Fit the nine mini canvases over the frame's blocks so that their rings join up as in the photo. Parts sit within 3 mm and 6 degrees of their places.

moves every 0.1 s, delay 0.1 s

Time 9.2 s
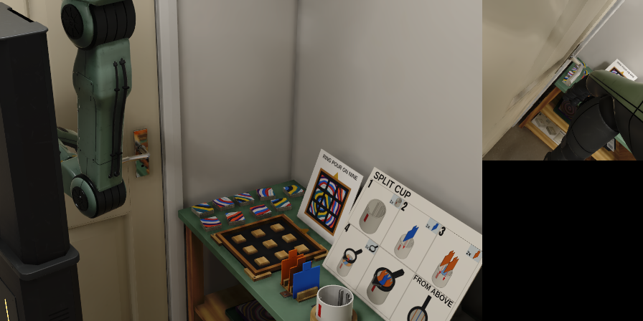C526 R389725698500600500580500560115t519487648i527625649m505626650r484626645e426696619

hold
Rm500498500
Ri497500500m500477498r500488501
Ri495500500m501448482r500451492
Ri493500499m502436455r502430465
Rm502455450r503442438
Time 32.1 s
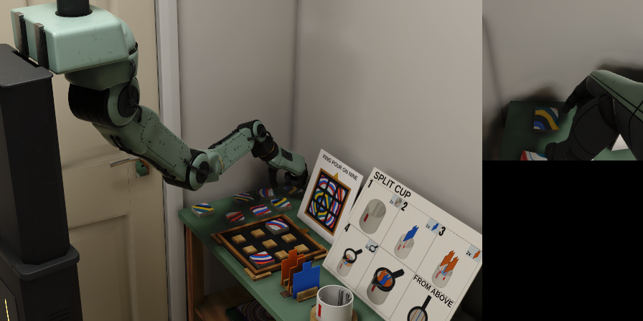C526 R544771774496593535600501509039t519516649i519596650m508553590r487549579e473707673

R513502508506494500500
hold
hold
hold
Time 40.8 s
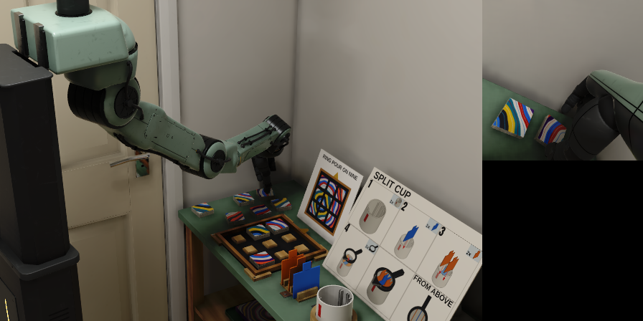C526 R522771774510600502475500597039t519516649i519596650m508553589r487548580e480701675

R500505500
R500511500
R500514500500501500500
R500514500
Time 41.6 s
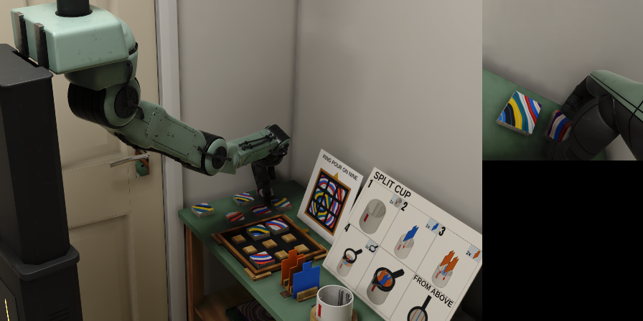C526 R522779774510600502476500597039t519516649i519596650m508553589r487548580e481699676

R500500500
hold
Rt500501500i500498500
Rt500505500i500495500
Rt500508500i500492500
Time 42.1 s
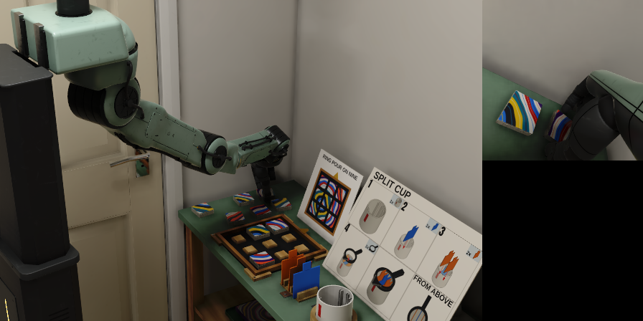C526 R522779774510599502476500597038t519517649i519595650m508553589r487548580e481699676

Rt500510500i500490500
Rt500510500i501489500
Rt500500499i500499500
Rt501503499i501495499m500500498r500500499
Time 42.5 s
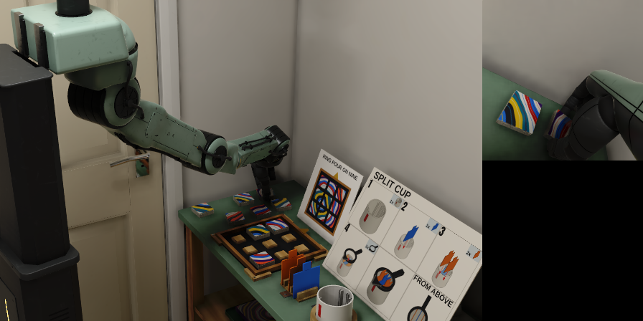C526 R522779774510599502476500597028t519523649i519588651m508553589r487548580e481699676

Rt501508498i501492498m500499496r500500496
R500499500t501510498i501491498
R500496500t501511498i501490498m500500496r500500496
R500492500m500500496r500500497
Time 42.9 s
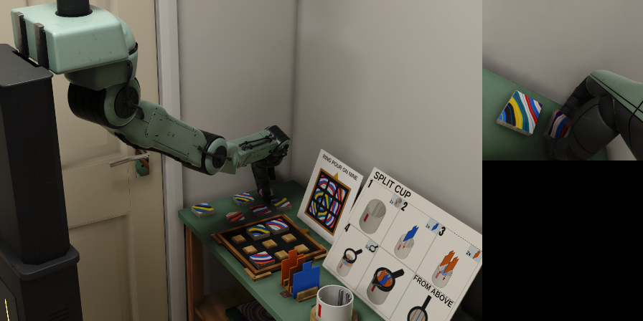C526 R522779774510599502476500597027t520523648i520588650m508552586r487548576e481699676

R500487499500501500500m500500496r500500497
R501484497500504500500m500500496r500501497
R502486492500511500500
R504489487500517500500m500500496r500501497
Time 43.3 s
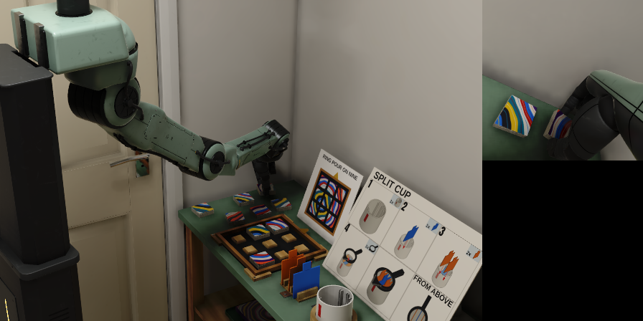C526 R522773773510599502481500598027t520524648i520588650m508552580r487549572e478705672

R503492488500516500500
R502496494m500501497r500501497
R501500499499502500500
hold
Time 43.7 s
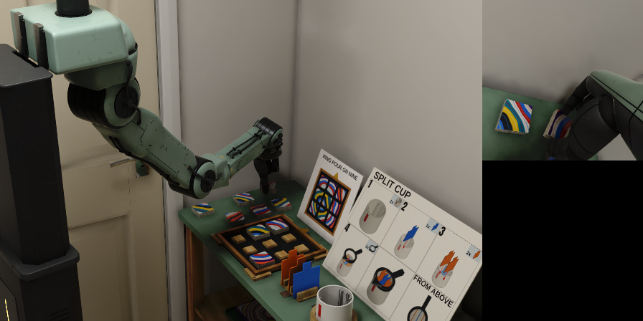C526 R523770769510599500499500600028t520524648i520588650m508553577r487550569e474711668

Rt500510499m500501499r500501499
hold
R500500499e499497499
Re499491499
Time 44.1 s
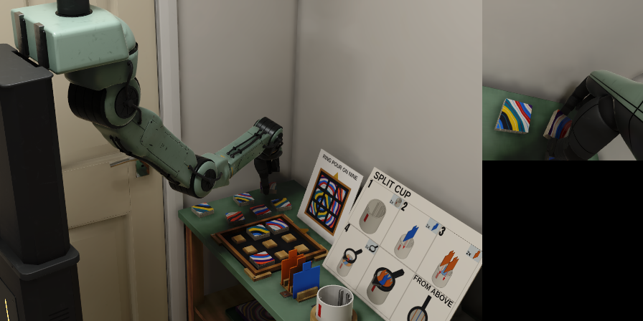C526 R524770769510599500499500600028t519523648i520588650m508554575r487551567e474710668

R500501500e500486500
Re500483501
Re500482501
Re500483501
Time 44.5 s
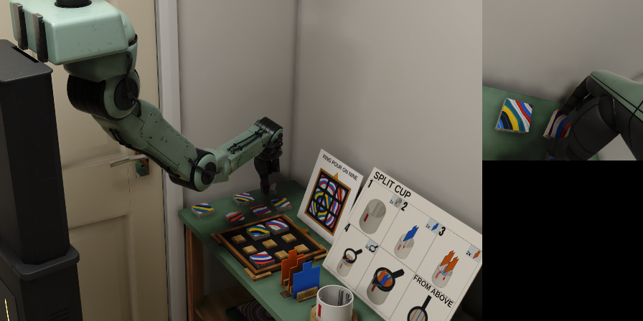C526 R524771769510599500499501600028t519523648i520588650m508554575r487551567e475703668

R500499500e500486500
Re500491500
hold
hold
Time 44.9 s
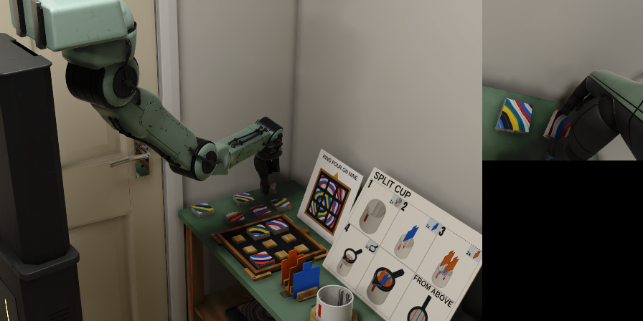C526 R523770769510599500499501600028t519523648i520588650m508554575r487551567e475698669

hold
hold
R503499491500512500500
R506498482500524500500
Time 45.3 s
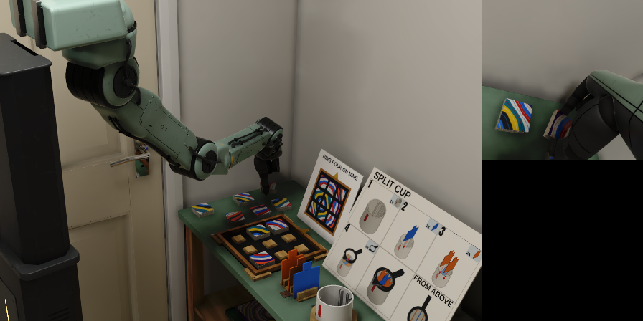C526 R524770769510599499502500600028t519523648i520588650m508554575r487551567e474701667

R506498478500528499500
R506497478500529499500
R506498478500529499500
R507499478499530499500
